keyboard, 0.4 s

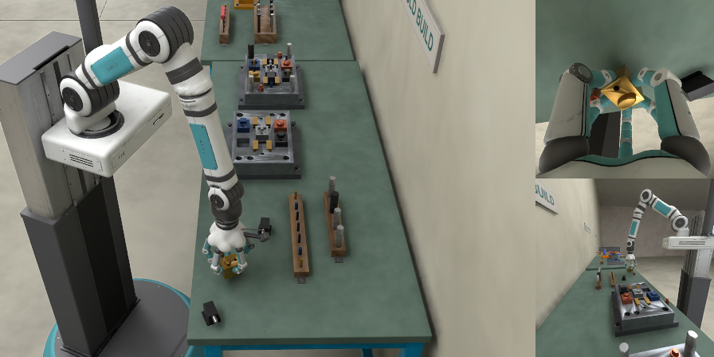R -91 1254 1146, 0 100 0, -91 0 -42, 46, tips 0 -34 145, 26 -8 145, 14 26 144, -14 26 144, -26 -8 145. Base. Camera 2164, 1 64 77, 100 -1 0

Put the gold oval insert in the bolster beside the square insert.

> d2 r64 w55 q5 x15 middle 1 -1 0 ring -2 -1 0 little 0 -1 0
